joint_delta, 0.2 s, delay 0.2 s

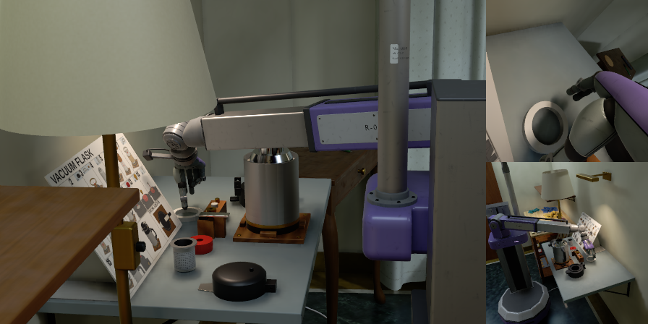R joints -66 81 260 -35 -65 66, 454 696 54, 1 -5 -100, 98 17 0, 93, tips 15 -8 122, 23 102 119, 6 103 123, -9 31 78, -18 32 70. Torso joints 706. Base. Camera -1353 181 694, 94 19 -28, 18 -98 -4

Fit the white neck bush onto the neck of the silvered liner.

R503482496502538521500t500500500r500499499l500500500
